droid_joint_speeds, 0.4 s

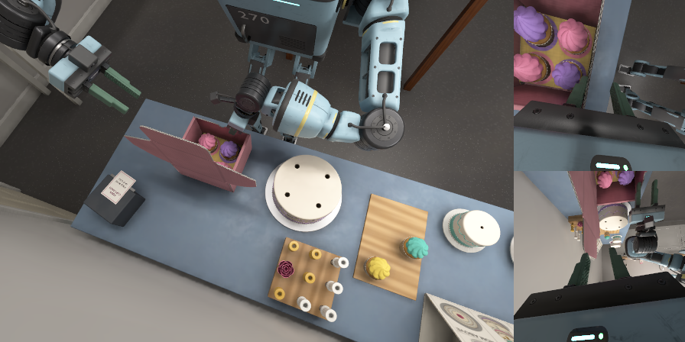R joints 134 59 -94 100 -42 60 120, 523 -183 371, 11 79 -61, -99 2 -15, 36. L joints 95 22 -84 117 -110 78 2, 371 -28 104, -1 -33 -94, -100 3 0, 42. Torso joints 400. Base. Camera 732 191 819, -31 -13 -94, -33 94 -2

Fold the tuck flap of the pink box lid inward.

[-0.09, -0.01, 0.03, -0.07, 0.10, -0.02, -0.09, 0.68, 0.00, 0.00, 0.00, 0.00, 0.00, 0.00, 0.00, 0.61, 0.000, 0.000, 0.000, 0.000]
